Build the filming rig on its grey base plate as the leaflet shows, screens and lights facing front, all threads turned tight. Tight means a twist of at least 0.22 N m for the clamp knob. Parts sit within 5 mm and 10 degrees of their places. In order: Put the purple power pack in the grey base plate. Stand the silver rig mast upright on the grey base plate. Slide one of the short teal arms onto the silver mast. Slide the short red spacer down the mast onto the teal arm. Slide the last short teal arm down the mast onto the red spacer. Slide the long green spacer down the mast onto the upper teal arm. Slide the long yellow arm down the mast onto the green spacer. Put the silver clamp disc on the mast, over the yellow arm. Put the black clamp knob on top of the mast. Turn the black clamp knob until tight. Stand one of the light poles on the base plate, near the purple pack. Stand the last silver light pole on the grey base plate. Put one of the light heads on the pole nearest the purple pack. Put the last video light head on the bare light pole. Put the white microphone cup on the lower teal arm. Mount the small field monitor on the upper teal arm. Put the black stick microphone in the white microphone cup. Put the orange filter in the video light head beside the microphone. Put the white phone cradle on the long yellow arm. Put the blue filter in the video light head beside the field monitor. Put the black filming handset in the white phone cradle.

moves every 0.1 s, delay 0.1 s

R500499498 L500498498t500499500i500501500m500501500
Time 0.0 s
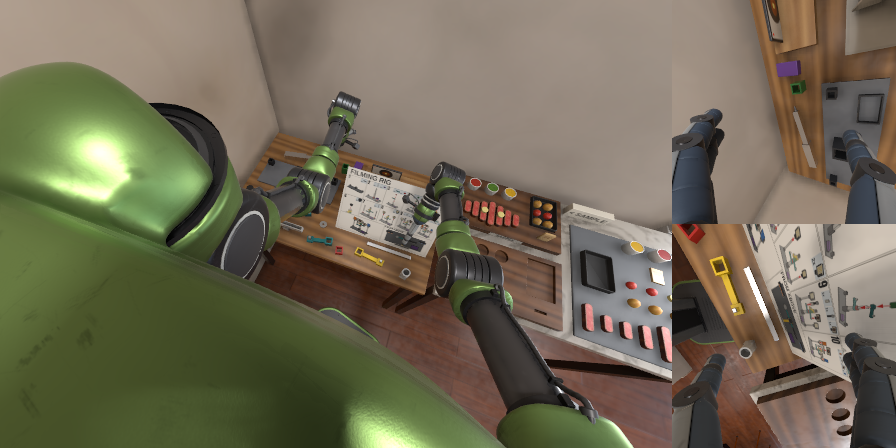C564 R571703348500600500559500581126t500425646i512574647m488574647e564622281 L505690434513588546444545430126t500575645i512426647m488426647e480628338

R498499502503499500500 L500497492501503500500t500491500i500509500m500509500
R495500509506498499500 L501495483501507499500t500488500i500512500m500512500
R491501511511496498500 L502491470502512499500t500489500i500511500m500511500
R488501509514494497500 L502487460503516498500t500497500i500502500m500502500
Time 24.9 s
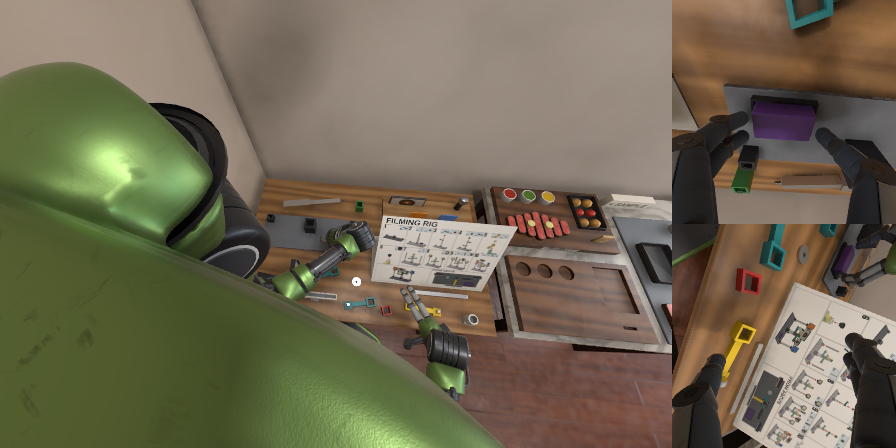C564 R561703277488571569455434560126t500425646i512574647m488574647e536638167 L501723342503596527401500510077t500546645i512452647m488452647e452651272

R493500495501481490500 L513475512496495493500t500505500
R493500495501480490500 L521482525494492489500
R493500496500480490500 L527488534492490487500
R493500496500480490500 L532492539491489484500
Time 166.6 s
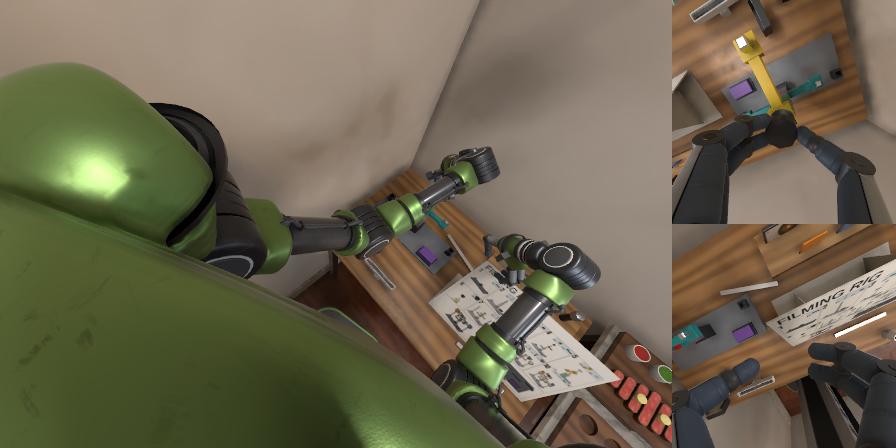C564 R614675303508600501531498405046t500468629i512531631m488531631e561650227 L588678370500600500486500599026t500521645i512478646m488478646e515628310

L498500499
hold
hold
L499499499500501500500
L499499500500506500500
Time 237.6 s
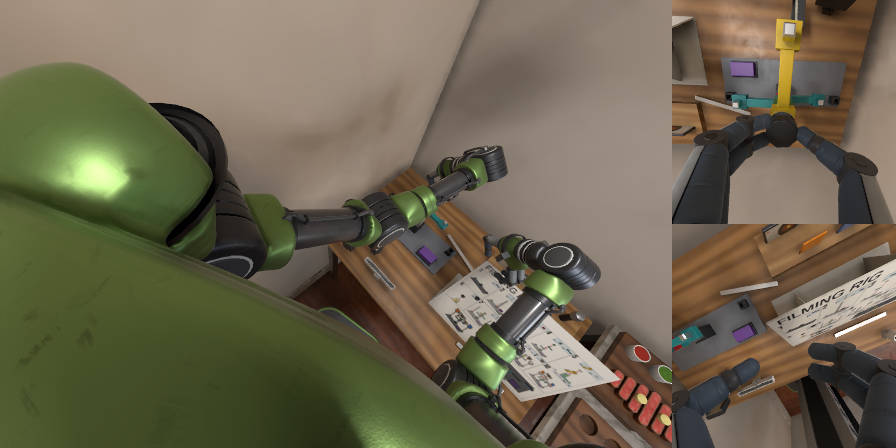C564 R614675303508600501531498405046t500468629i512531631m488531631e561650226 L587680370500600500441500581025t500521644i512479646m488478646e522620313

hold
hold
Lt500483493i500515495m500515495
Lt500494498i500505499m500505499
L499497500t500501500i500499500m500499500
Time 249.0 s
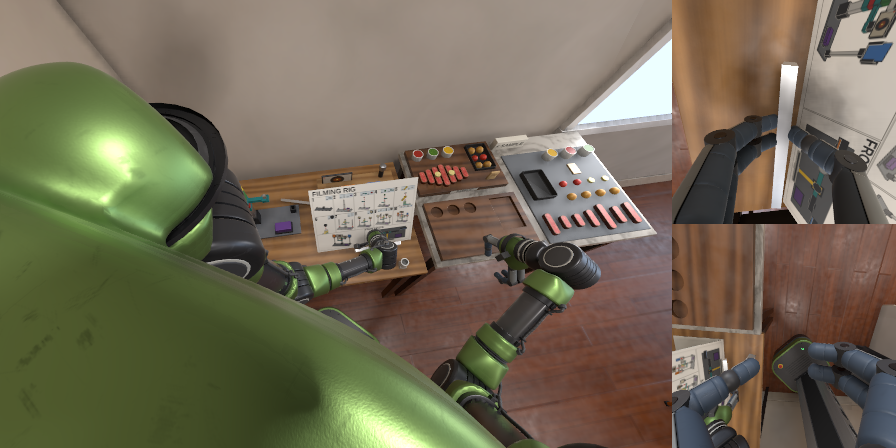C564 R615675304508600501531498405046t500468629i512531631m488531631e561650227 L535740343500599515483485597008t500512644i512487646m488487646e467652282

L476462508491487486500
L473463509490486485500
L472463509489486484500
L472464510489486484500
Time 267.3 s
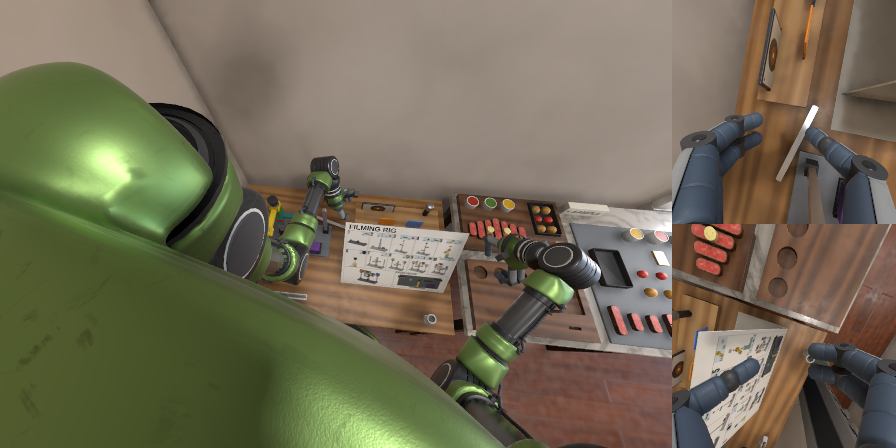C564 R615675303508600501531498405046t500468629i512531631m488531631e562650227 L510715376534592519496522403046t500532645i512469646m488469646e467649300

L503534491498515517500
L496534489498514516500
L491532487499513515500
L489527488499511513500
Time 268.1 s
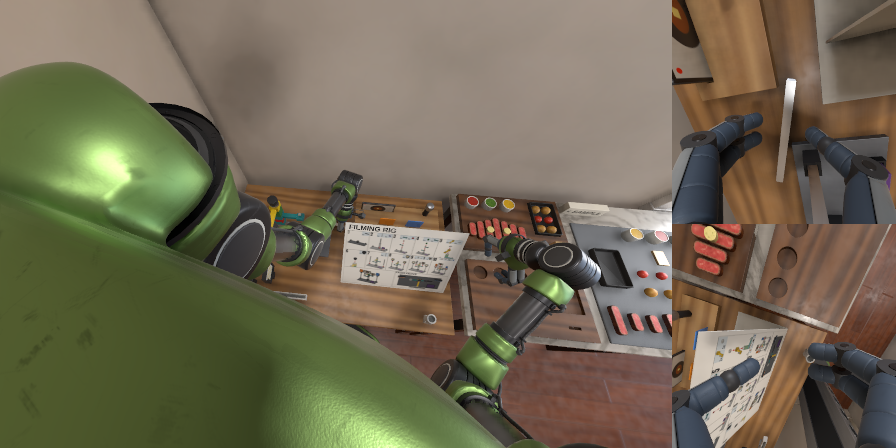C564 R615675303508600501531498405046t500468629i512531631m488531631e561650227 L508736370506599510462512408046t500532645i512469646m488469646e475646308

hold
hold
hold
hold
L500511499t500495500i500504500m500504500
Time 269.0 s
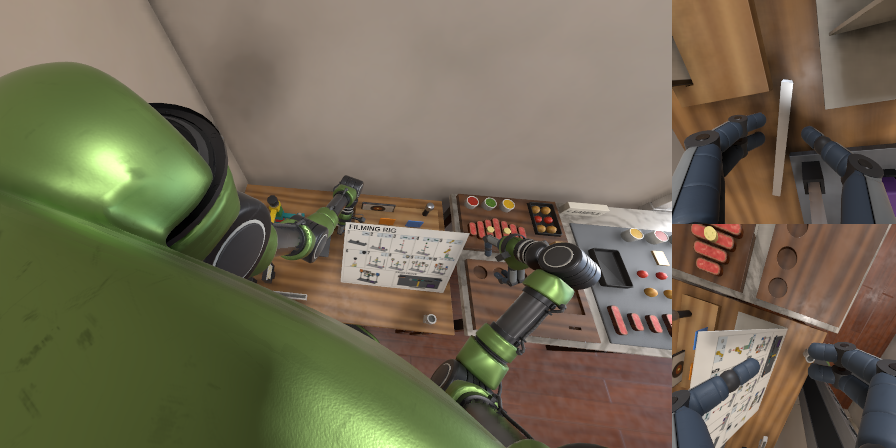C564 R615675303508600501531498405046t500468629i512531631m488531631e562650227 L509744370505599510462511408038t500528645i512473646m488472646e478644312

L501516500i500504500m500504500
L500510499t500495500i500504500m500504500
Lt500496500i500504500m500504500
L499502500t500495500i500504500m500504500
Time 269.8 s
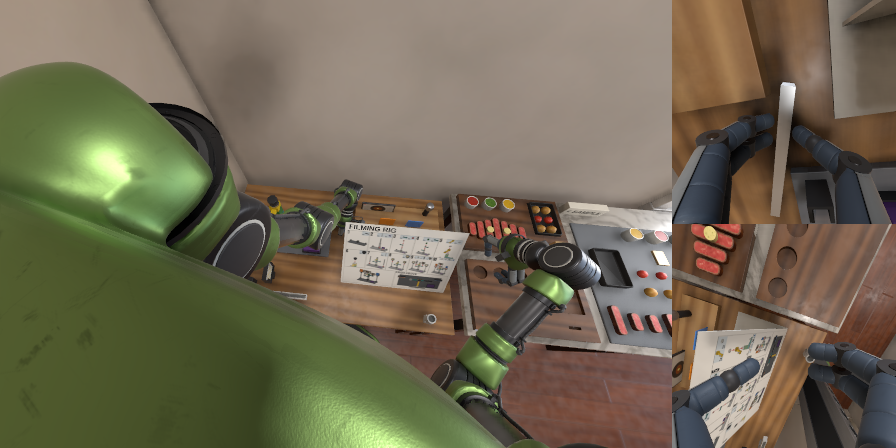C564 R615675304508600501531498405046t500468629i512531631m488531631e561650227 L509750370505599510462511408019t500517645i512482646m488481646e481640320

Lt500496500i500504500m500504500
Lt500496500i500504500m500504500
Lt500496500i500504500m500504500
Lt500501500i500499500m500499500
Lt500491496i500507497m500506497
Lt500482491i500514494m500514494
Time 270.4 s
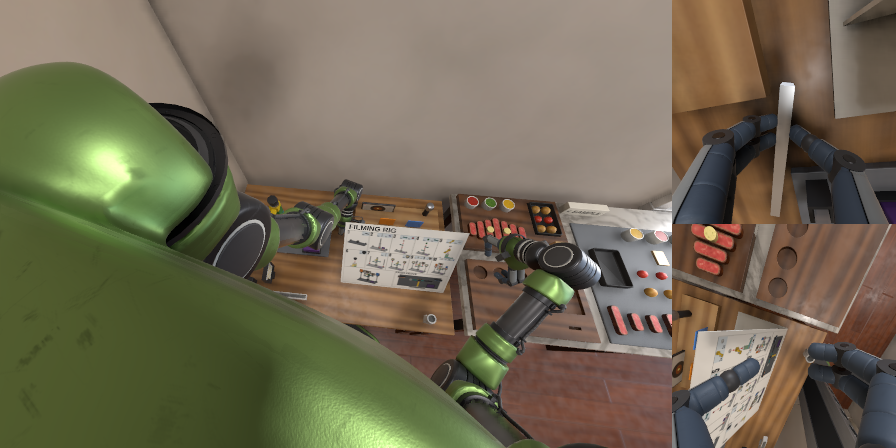C564 R615675303508600501531498405046t500468629i512531631m488531631e561650227 L509750370505599510462511408012t500514646i512485647m488485647e481640320

Lt500476486i500520491m500519491
Lt500477487m500519492
L500497498t500478488
L500492498t500479489
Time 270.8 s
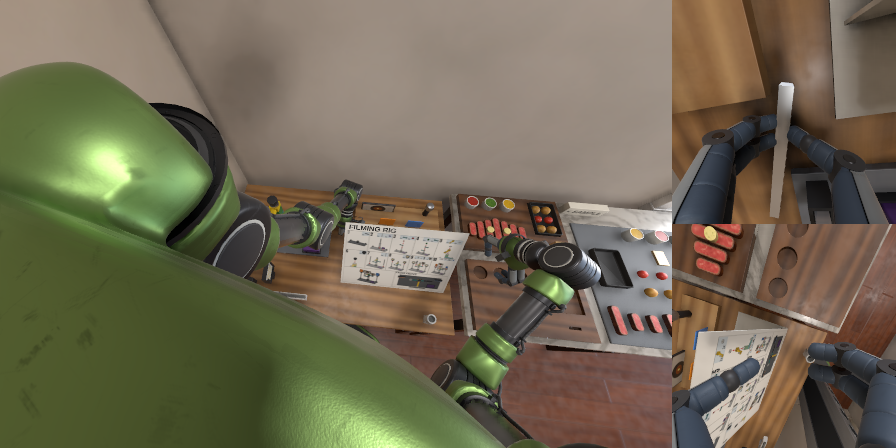C564 R615675303508600501531498405046t500468629i512531631m488531631e561650226 L509750370505599510462511408008t500511644i512486646m488486645e481640319

L500484498
L501475500501499499500
L503468499502498497500
L507461500503496494500
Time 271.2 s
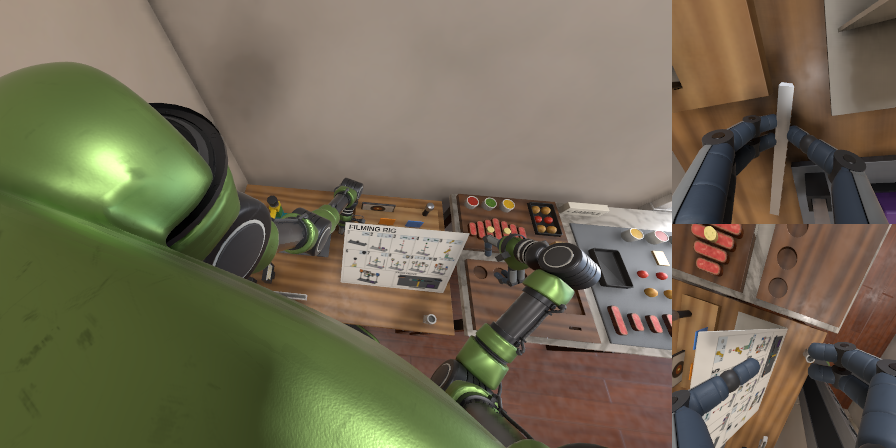C564 R615675303508600501531498405046t500468629i512531631m488531631e561650226 L509746370505599510462511408008t500511643i512486646m488486646e479643315

L511455500503494491500
L515450501504492487500
L519448501505491484500
L521447501505490482500
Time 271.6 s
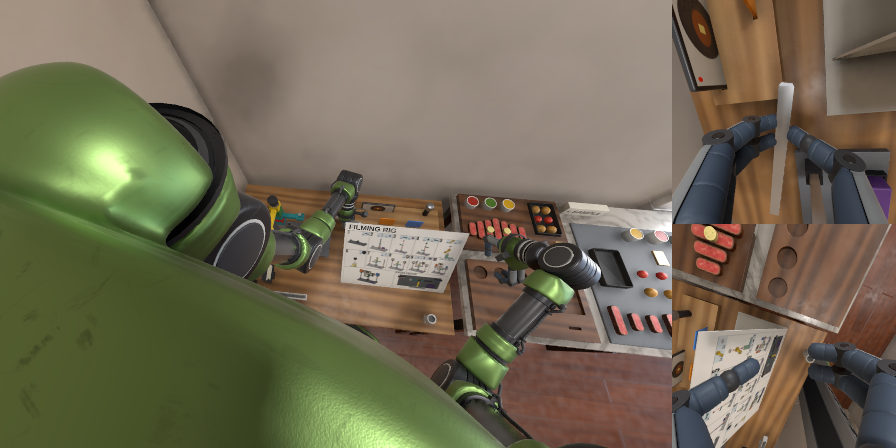C564 R615675303508600501531498405046t500468629i512531631m488531631e561650227 L512734370512598514468517407008t500511643i512486646m488486646e474647305

L521448502505490480500
L520450503505489480500
L520452503505489480500
L519453502505490480500
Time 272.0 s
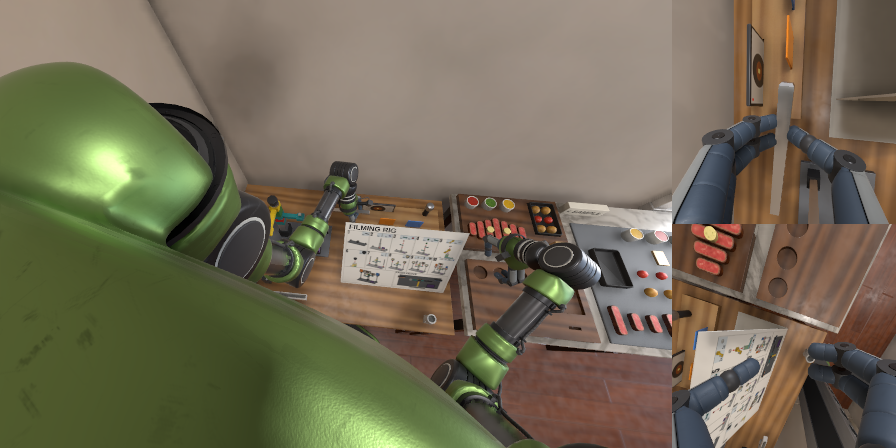C564 R615675303508600501531498405046t500468629i512531631m488531631e562650227 L521714372533592523486529405008t500511643i512486646m488486646e469650297

L518453501504490479500
L516451500504491479500
L515448498504491479500
L513445497504491479500
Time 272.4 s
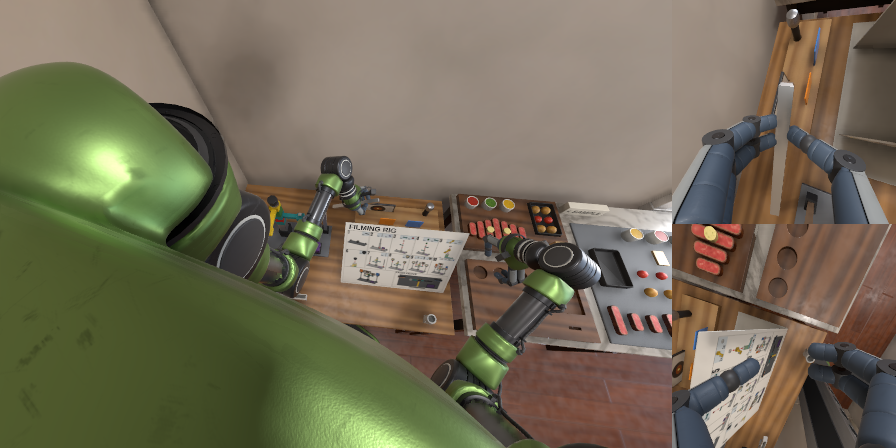C564 R615675303508600501531498405046t500468629i512531631m488531631e562650227 L527699372548582531503534406008t500511643i512486646m488486646e465651291

L511443494504491478500
L509442492504492478500t500480490i500520491
L508441491503493478500
L506441490503493478500
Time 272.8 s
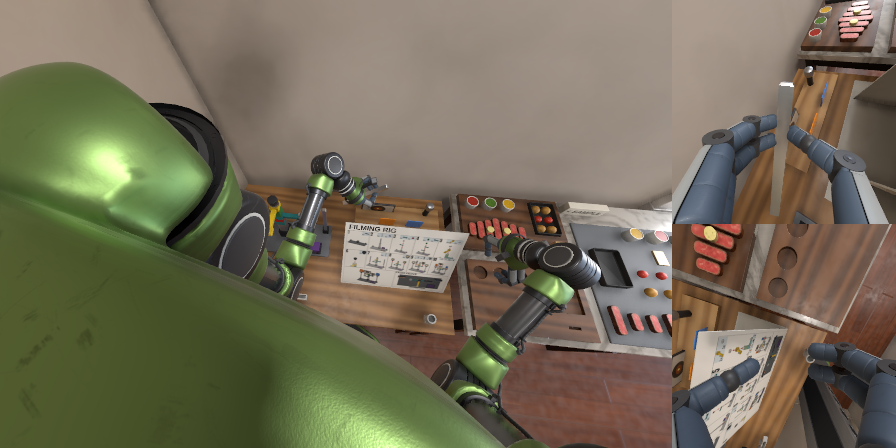C564 R615675303508600501531498405046t500468629i512531631m488531631e562650227 L532678371565564542525535410008t500511643i512486646m488486646e462652284

L505442489503494478500
L504443487503494478500
L502444485503495478500
L501445483503495478500
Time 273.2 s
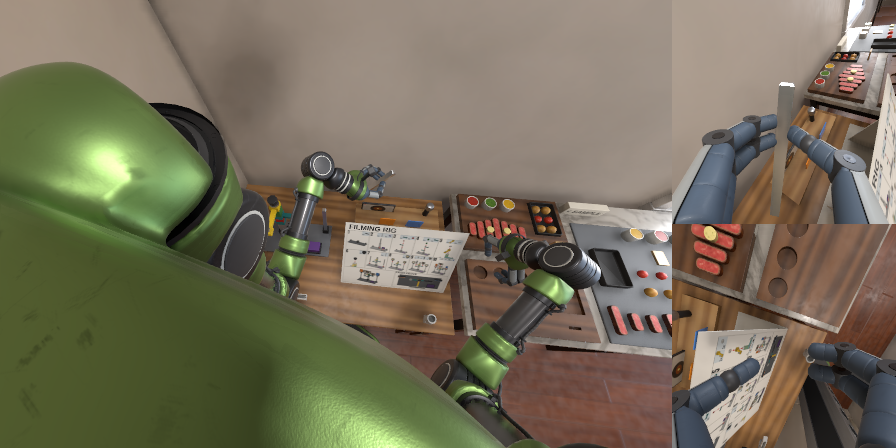C564 R615675304508600501531498405046t500468629i512531631m488531631e562650227 L535657368575544549540529413008t500511644i512486646m488486646e460652277

L499449482503496480500
L498456483503497483500
L498464486503499486500
L499477491502499491500
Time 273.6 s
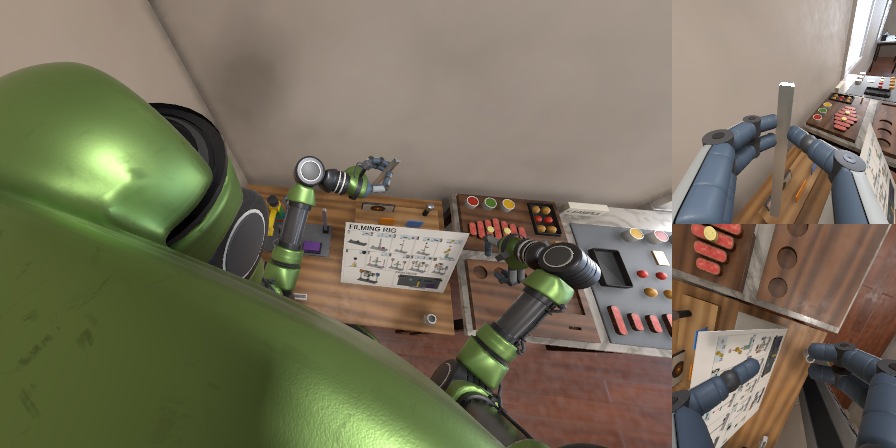C564 R615675304508600501531498405046t500468629i512531631m488531631e562650227 L535639363580524554550521416008t500511644i512486646m488486646e458652270

L499489495
hold
hold
hold
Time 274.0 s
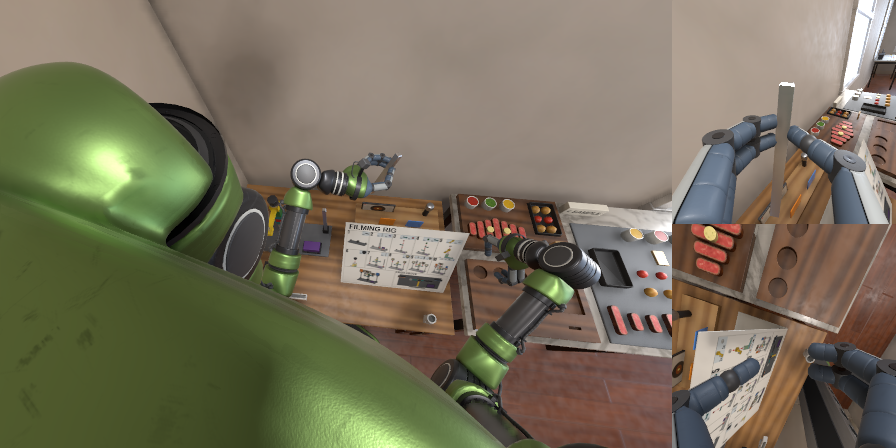C564 R615675304508600501531498405046t500468629i512531631m488531631e562650227 L535633361581517555553518417008t500511644i512486646m488486646e457651267

B497502502
B489507508
B478513517
B466519526
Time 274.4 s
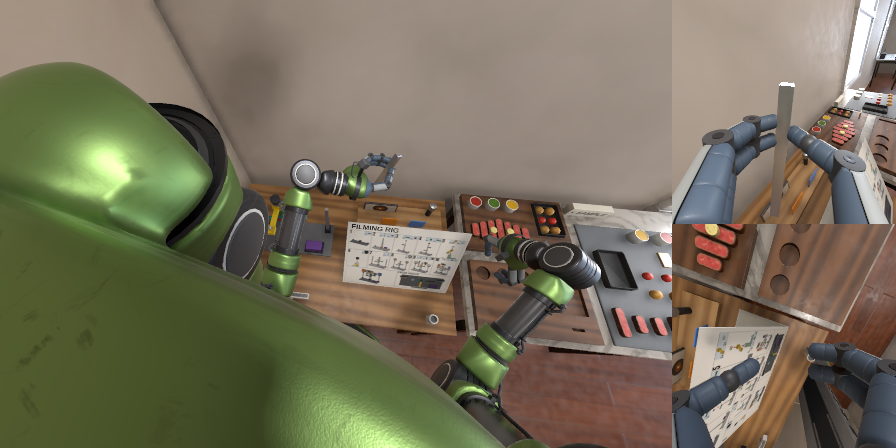C564 R614675303507600501532498405046t500468629i512531631m488531631e560650226 L534633360581518555553518417008t500511644i512486646m488486646e456651267

B457525533
B450529538
B447530540
B446530540
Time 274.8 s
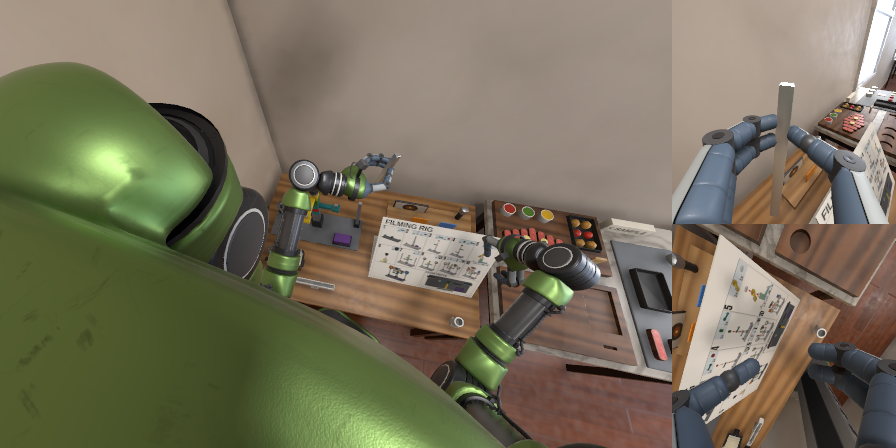C564 R614674303508600501532498405046t500468629i512531631m488531631e564650226 L534633360581517556553518417008t500511644i512486646m488486646e461651268

B450528538
Lt500480490m500519491 B456525535
B464520529
B474515520
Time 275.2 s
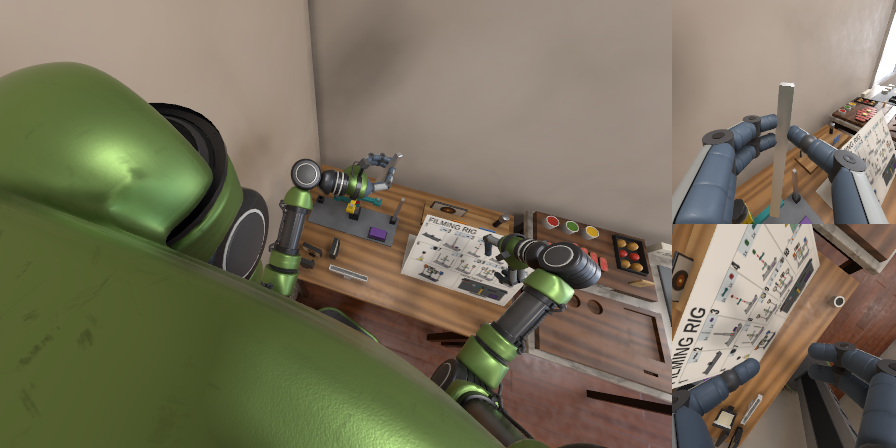C564 R616674304508600501531498405046t500468629i512531631m488531631e566650228 L536633361582517555553518417008t500511644i512486646m488486646e461651269

B486508511
hold
hold
hold
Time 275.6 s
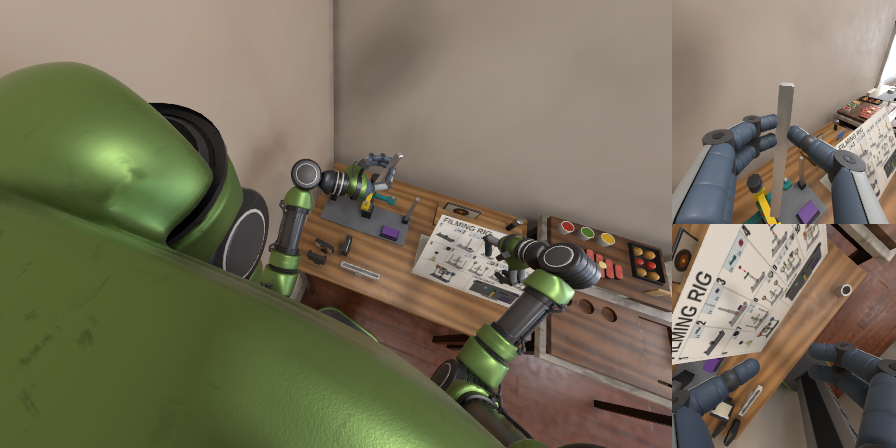C564 R616674304509600501531498405046t500468629i512531631m488531631e564650228 L536633361582517555553518417008t500511644i512486646m488486645e459651268

hold
hold
hold
hold
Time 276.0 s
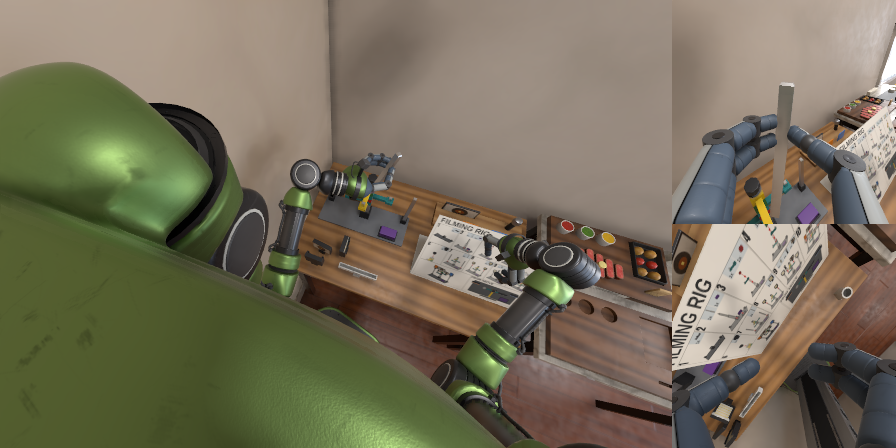C564 R614675303508600501532498405046t500468629i512531631m488531631e561650227 L534633361581517555553518417008t500511644i512486646m488486645e456651267

hold
hold
hold
hold
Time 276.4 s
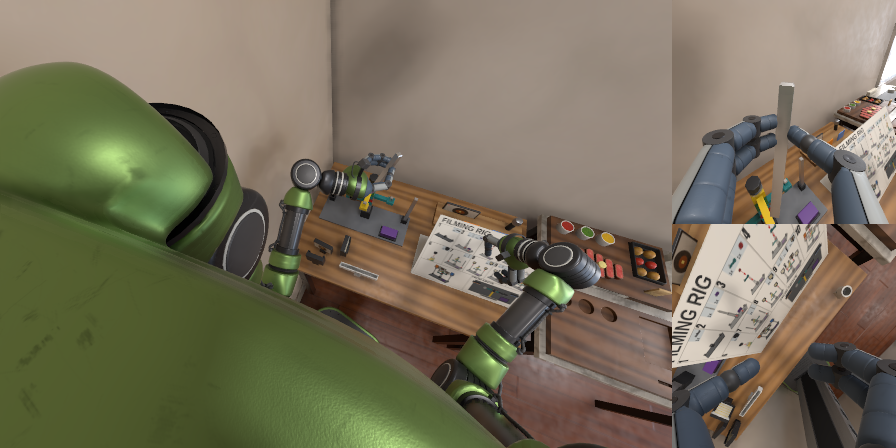C564 R615675304508600501531498405046t500468629i512531631m488531631e562650227 L535633361581517555553518417008t500511644i512486646m488486645e457651267

hold
L492505505500497499500
L486511512501493498500
L479520521501490496500
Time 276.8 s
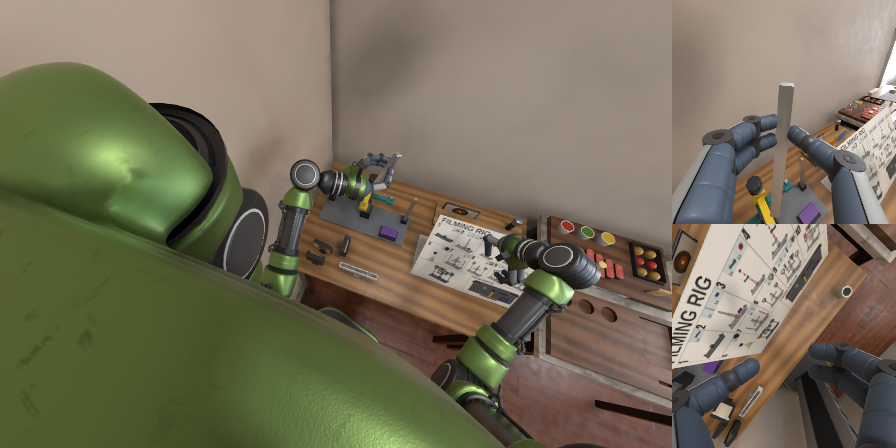C564 R615675304508600501531498405046t500468629i512531631m488531631e562650227 L534634362581517557554518418008t500511644i512486646m488486645e457651267

L475526526501487495500
L472533530501485495500
L470537532501484495500
L469541532501483495500
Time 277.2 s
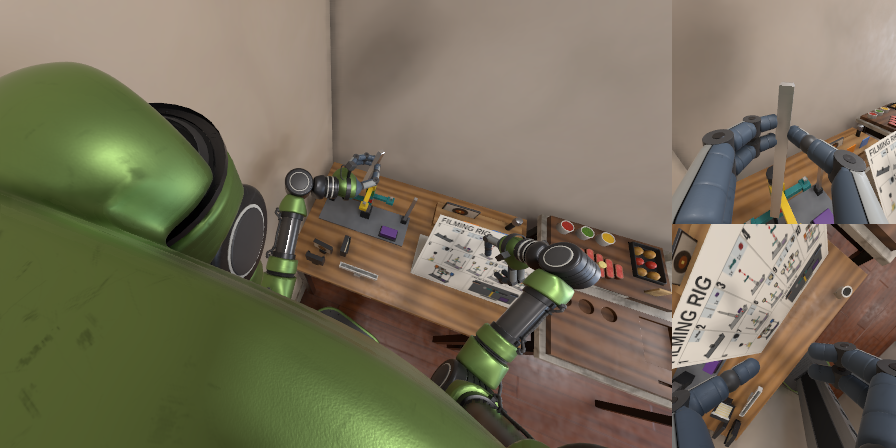C564 R615675304508600501531498405046t500468629i512531631m488531631e562650227 L525643372572512569567515427008t500511644i512486646m488486645e457651263

L469544531501484494500
L469546531500484494500
L470546531500484495500t500481491i500520490
L471546530500484495500
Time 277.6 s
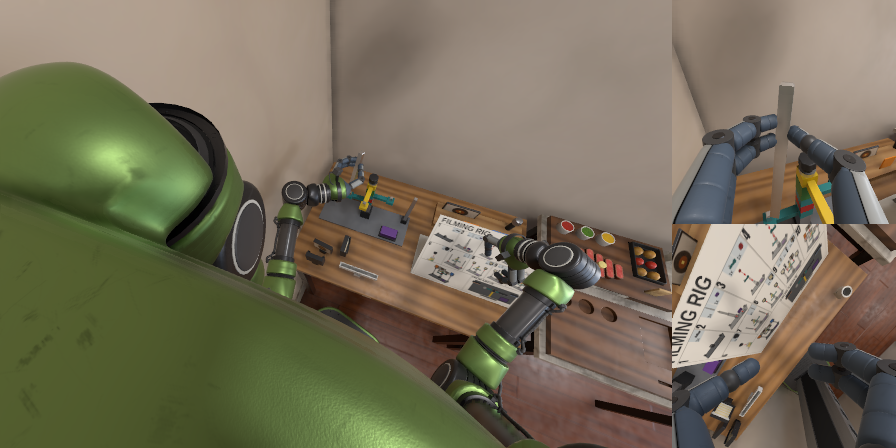C564 R615675304508600501531498405046t500468629i512531631m488531631e562650227 L515659384558506581580510441008t500511644i512486646m488486645e459651263

L472546530501484495500
L472547529501485495500
L473549528501486496500
L475549527500486496500
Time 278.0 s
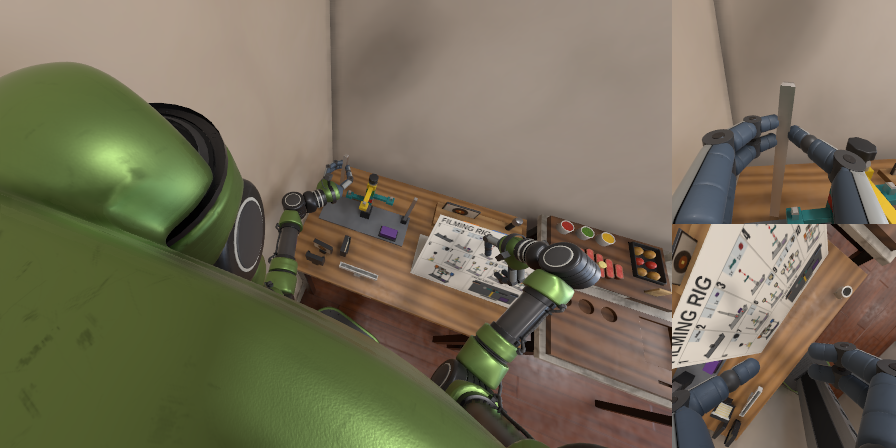C564 R615675304508600501531498405046t500468629i512531631m488531631e562650227 L505675395543502590590506457008t500512644i512487645m488487645e460651267

L477550525500487496500
L480548521500489497500
L483544517500491497500
L488535511500494498500
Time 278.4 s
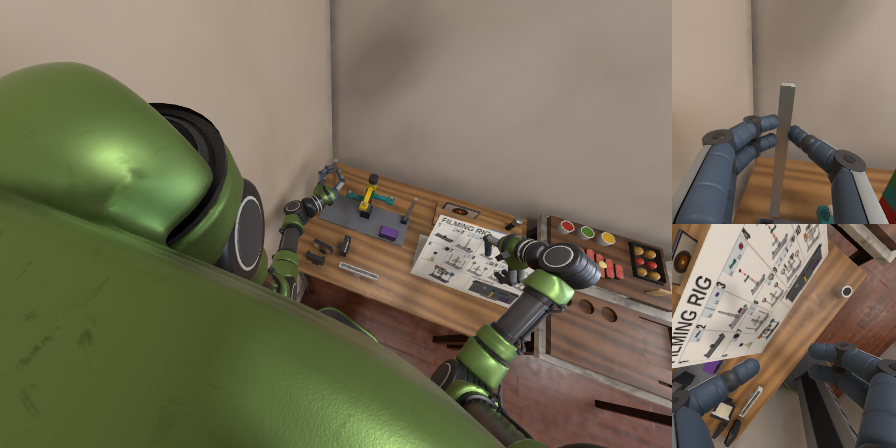C564 R615675304508600501531498405046t500468629i512531631m488531631e562650227 L497692403530500595595502470008t500512644i512487645m488487645e461652277

L492526507500496499500
L496516503
L498508501
L499503499
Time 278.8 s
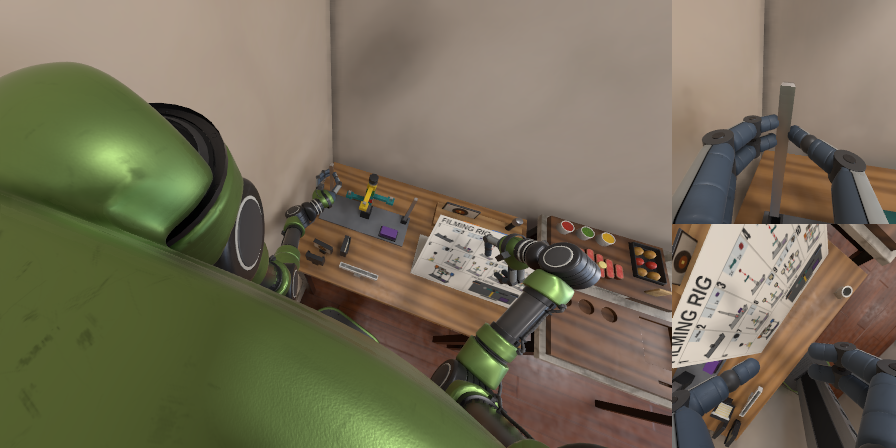C564 R615675303508600501531498405046t500468629i512531631m488531631e562650227 L494701406525499597597500475008t500512644i512487645m488487645e461652285

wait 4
L500499499
hold
hold
L502506499499498499500
L503512499
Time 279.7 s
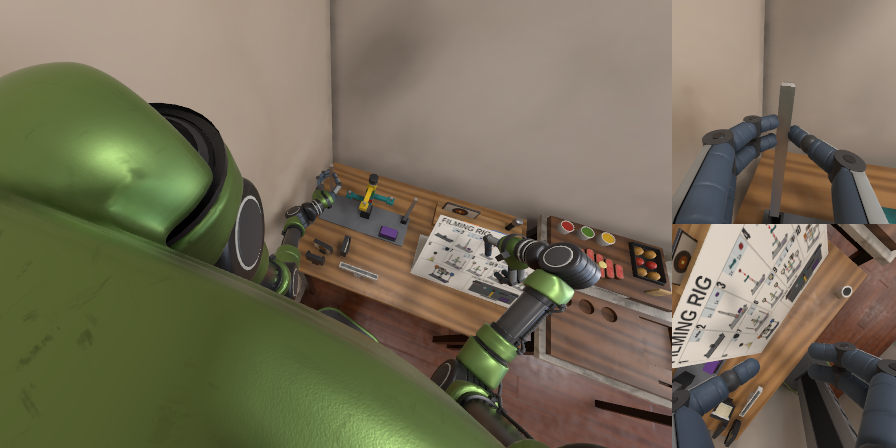C564 R615675304508600501531498405046t500468629i512531631m488531631e562650227 L494702406525500597597500475008t500512644i512487645m488487645e461652286

L503514499
L501512499500499500500
L500511499
L500510499
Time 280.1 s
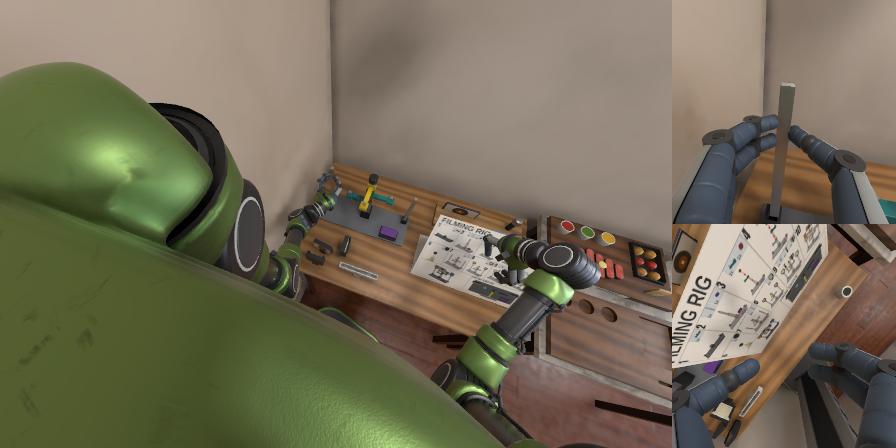C564 R615675304508600501531498405046t500468629i512531631m488531631e562650227 L495706406523500597597499477008t500512644i512487645m488487645e461651289

hold
L500502499
hold
hold
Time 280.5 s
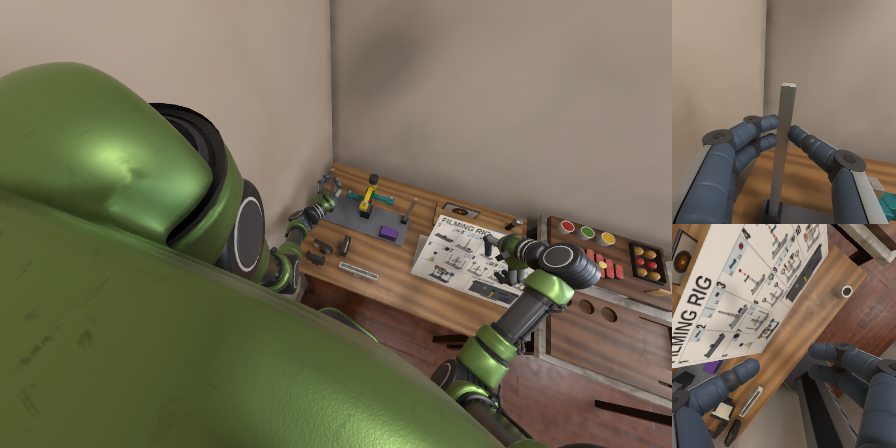C564 R615675304508600501531498405046t500468629i512531631m488531631e562650227 L495709406523500597597500477008t500512644i512487645m488487645e461651292

L500509499
L500518499
L500519499
L499513500
L499506499
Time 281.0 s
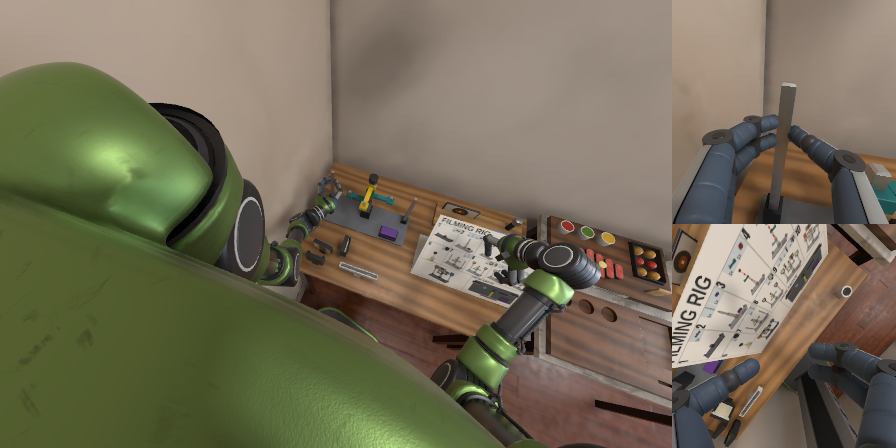C564 R615675304508600501531498405046t500468629i512531631m488531631e562650227 L495713406523500597597500477008t500512644i512487645m488487645e462650297

hold
L500501498
hold
Lt500480490i500518492m500519491
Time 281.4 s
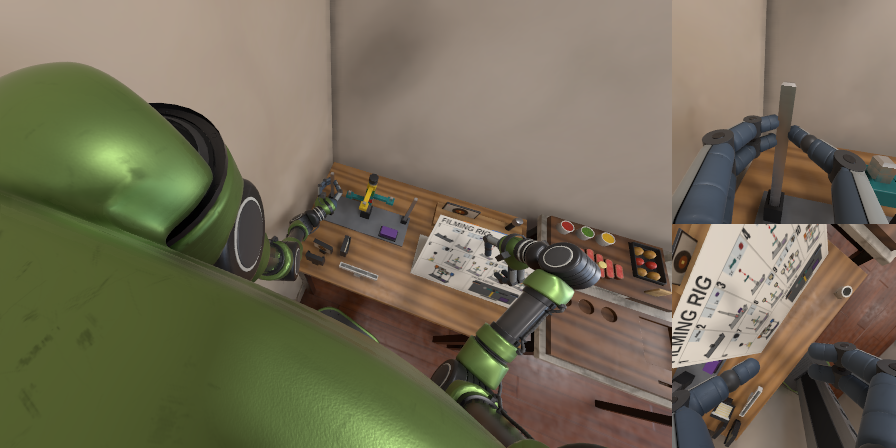C564 R615675304508600501531498405046t500468629i512531631m488531631e562650227 L495715406523500597597500477008t500512644i512487645m488487645e462650300

hold
Lt500489495i500510496m500510496
L500500498t500501500i500501500m500501500
Lt500502500i500499500m500499500
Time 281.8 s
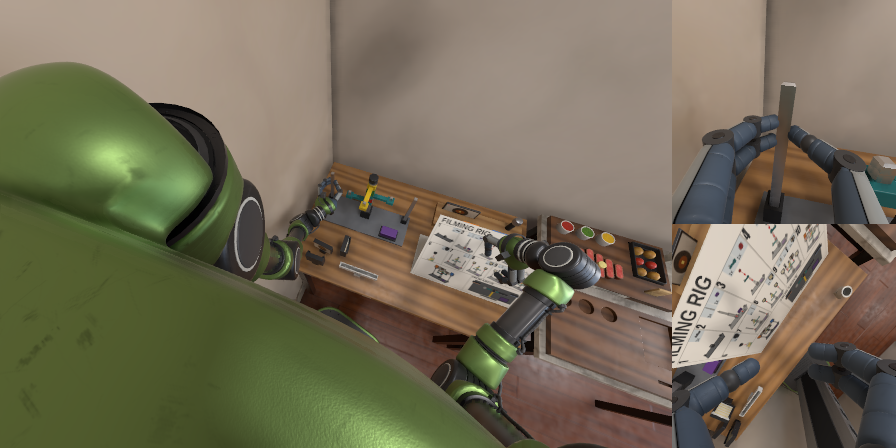C564 R615675304508600501531498405046t500468629i512531631m488531631e562650227 L495715407523500597597500477008t500512644i512487645m488487645e462650300

Lt500502500i500497500m500497500
L499499495t500503500i500496500m500496500
L497499488t500509500i500491500m500491500
L495498480t500518501i500483501m500483501
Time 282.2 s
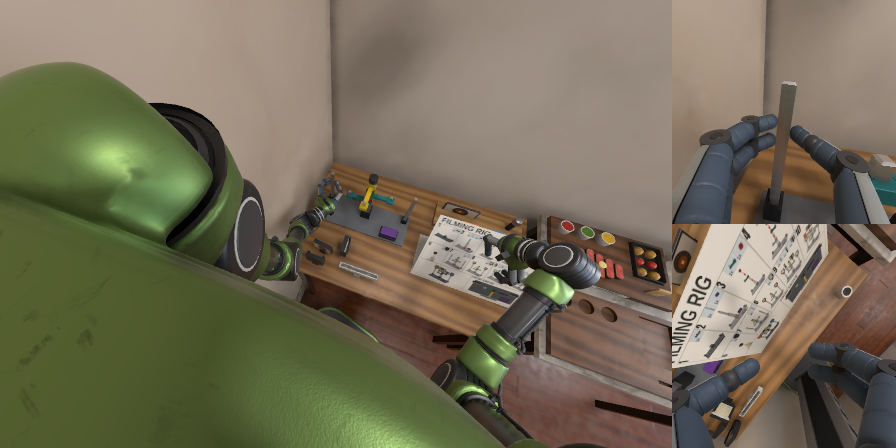C564 R615675304508600501531498405046t500468629i512531631m488531631e562650227 L495715406523500597597500477014t500515645i512484646m488484646e462650299

L494498472500501501500t500517501
L495498468501502503500
L497498467502504506500
L501498471504507509500i500498500
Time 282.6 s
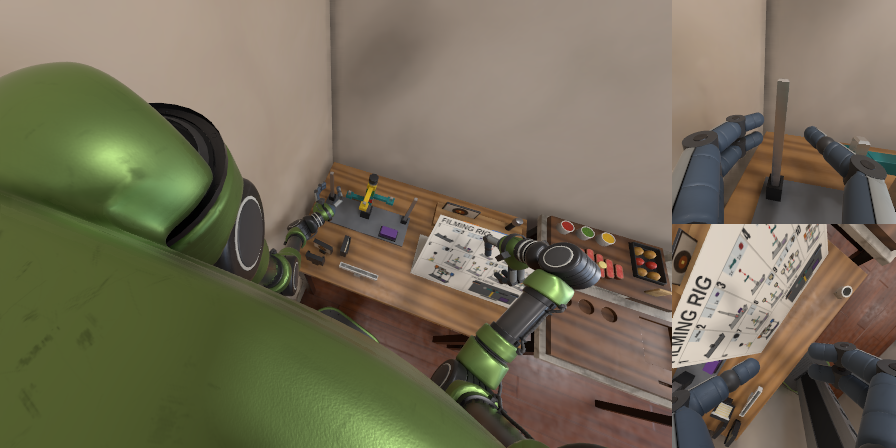C564 R615675303508600501531498405046t500468629i512531631m488531631e562650227 L493715398524501597597501476047t500532646i512469646m488468646e461651289

L505498476505510513500
L508498480505512516500
L509498481505513518500
L510498482505514519500
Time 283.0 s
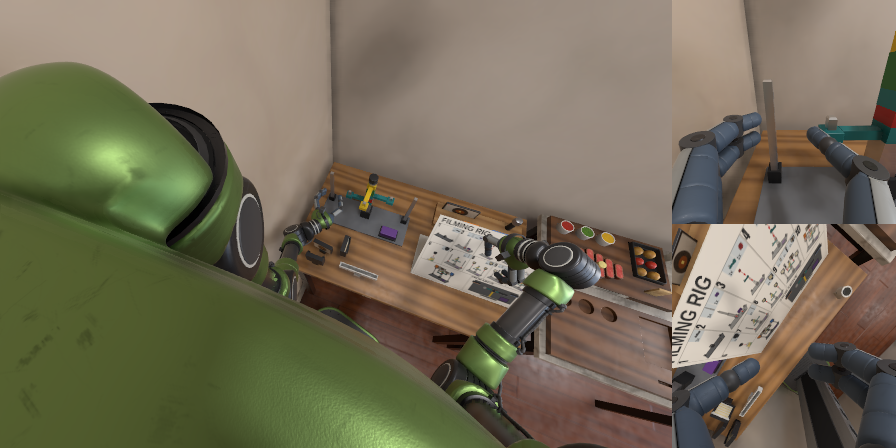C564 R615675304508600501531498405046t500468629i512531631m488531631e562650227 L495715390532500595594513468050t500534646i512467646m488467647e461652280

L510498482505514519500
L511497482505514519500
L511497483505514519500
L510497483505514519500
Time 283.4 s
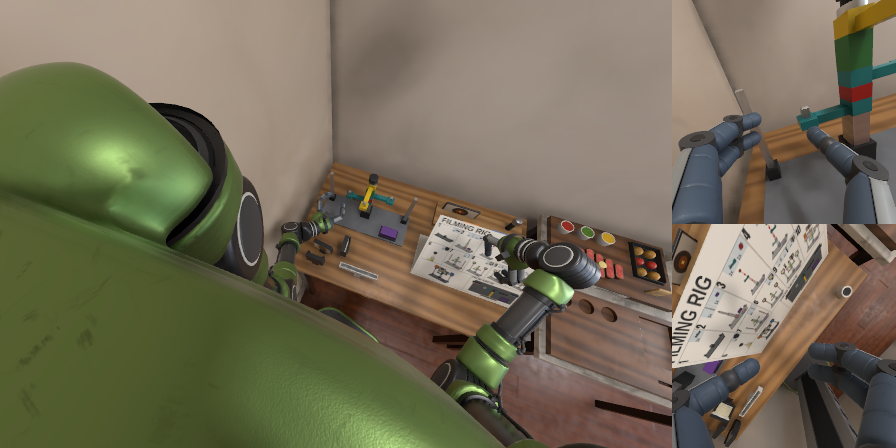C564 R615675304508600501531498405046t500468629i512531631m488531631e562650227 L499714383549504587580538454050t500534646i512467646m488467647e461652274

L510497483505514519500
L509498484505514519500
L507499485504514519500
L505499486504514519500
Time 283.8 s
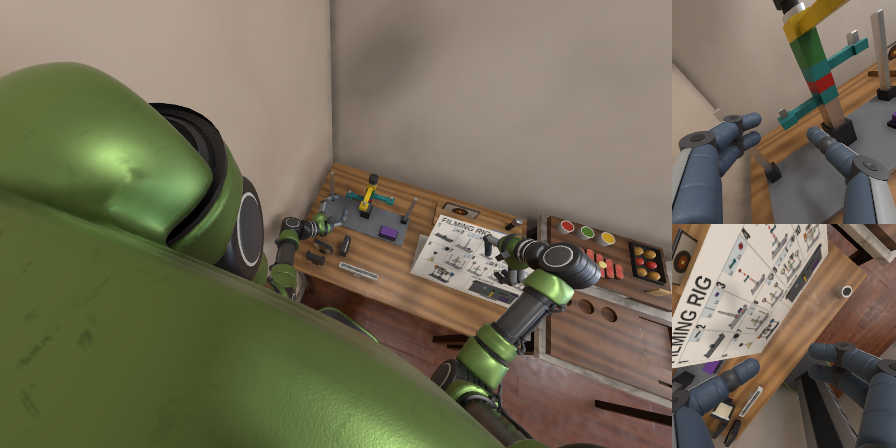C564 R615675304508600501531498405046t500468629i512531631m488531631e562650227 L503713377561512578561557445050t500534646i512467646m488467647e461652270

L503500488504514519500
L501501488504515519500
L500502489504515519500
L500502489503515519500
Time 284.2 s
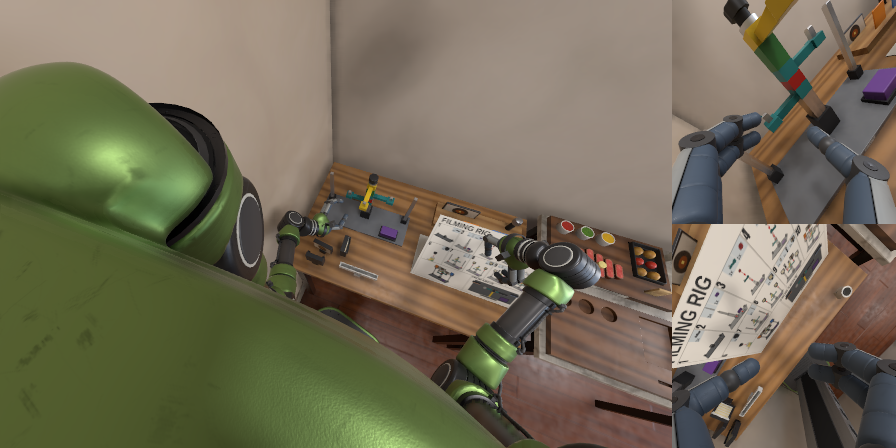C564 R615675304508600501531498405046t500468629i512531631m488531631e562650227 L505714373569521569539570440050t500534646i512467646m488467647e461651267

L500502489503514519500
L501501489503514519500
L501501489504515519500
L501501489504515519500
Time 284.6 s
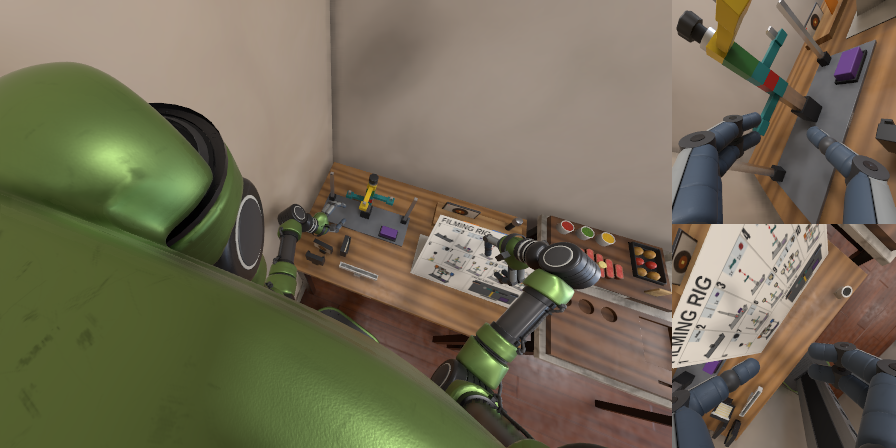C564 R615675304508600501531498405046t500468629i512531631m488531631e562650227 L505715368574537557508579439050t500534646i512467646m488467647e460651266

L500501489503515519500
L501502489503515519500
L501502490503515518500
L501502490503515518500
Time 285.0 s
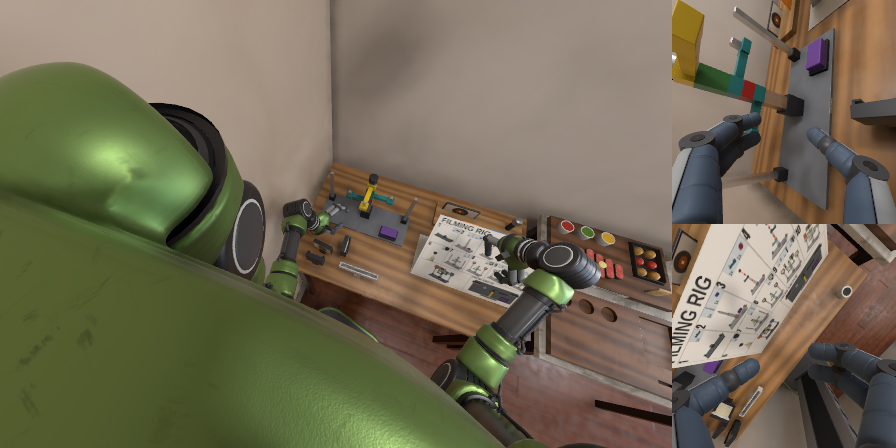C564 R615675304508600501531498405046t500468629i512531631m488531631e562650227 L505716365573550546482580443050t500534646i512467646m488467647e459651266

L501501489503515518500
L501501489503516518500
L502501489503516518500
L502502489503516518500
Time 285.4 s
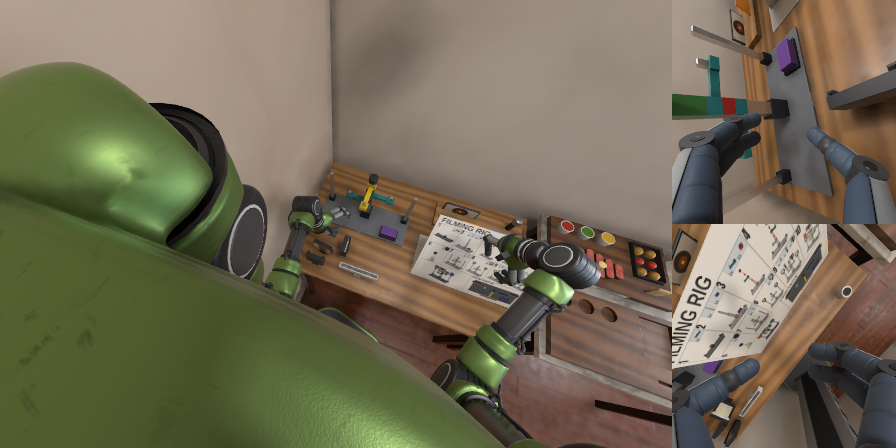C564 R615675304508600501531498405046t500468629i512531631m488531631e562650227 L506717361567565534452574453050t500534646i512467646m488467647e458651267

L502502489503516518500
L501502489503516518500
L502502489503516518500
L502502488503516518500
